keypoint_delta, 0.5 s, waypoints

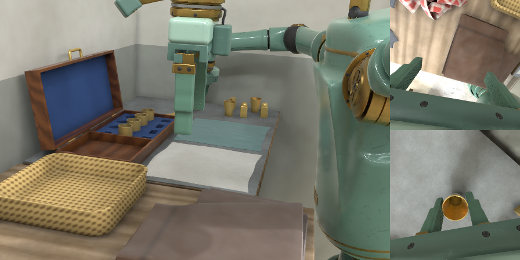R 26 370 1576, -15 97 21, 80 -1 60, 38. L 3 152 574, 0 100 0, 14 0 99, 110. Base. Camera 411, 2 29 96, 100 -5 0

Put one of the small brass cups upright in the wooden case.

R497451496502500502495500496 L500500500 B500500500
